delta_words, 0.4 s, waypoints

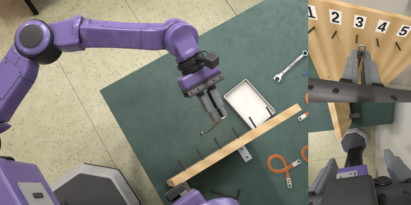R 60 545 -58, 0 100 0, 58 0 -82, 94. L 148 735 164, 47 35 -81, -86 -1 -50, 13. Camera 1094, -1 97 26, 100 1 0

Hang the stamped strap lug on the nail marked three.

R left 1 L right 20 down 13 near 11 tipaway 0 close 13
